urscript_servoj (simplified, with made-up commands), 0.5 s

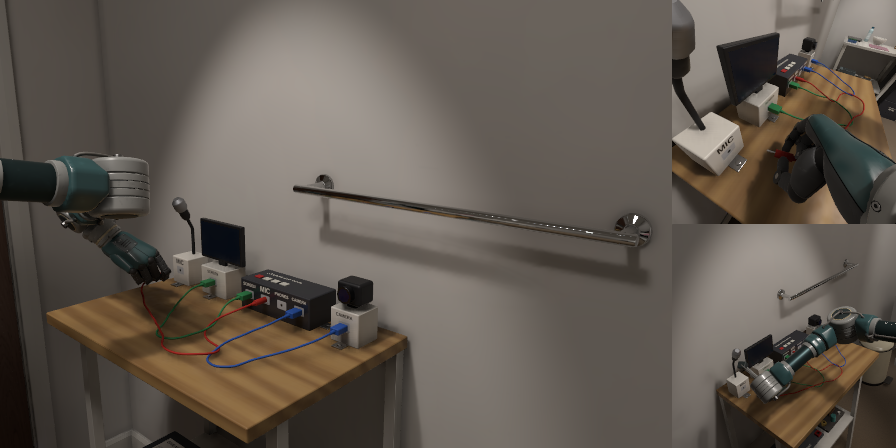R joints 80 12 -103 83 -132 105 -8, 610 -39 35, 47 -1 -88, 0 -100 1, 1, tips 18 35 105, 19 57 107, 6 45 63, -10 43 56, -22 42 51. Torso joints 614. Base. Camera -181 -1005 441, 83 52 -22, 53 -85 1
servoj([1.3979, 0.2153, -1.7970, 1.4409, -2.3083, 1.8297, -0.1336])
rq_move(253)
set_thumb([0.018, 0.035, 0.105])
set_index([0.019, 0.057, 0.107])
set_middle([0.006, 0.045, 0.063])
set_ring([-0.010, 0.043, 0.056])
set_little([-0.022, 0.042, 0.051])
set_torso([0.614])
set_base([0.000, 0.000, 0.0000])

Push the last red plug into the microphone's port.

servoj([1.3655, 0.0405, -1.7778, 1.1274, -2.2713, 1.8188, -0.1347])
rq_move(255)
set_thumb([0.019, 0.039, 0.105])
set_index([0.019, 0.053, 0.106])
set_middle([0.006, 0.044, 0.063])
set_ring([-0.010, 0.042, 0.056])
set_little([-0.022, 0.041, 0.051])
set_base([0.000, 0.000, -0.0002])
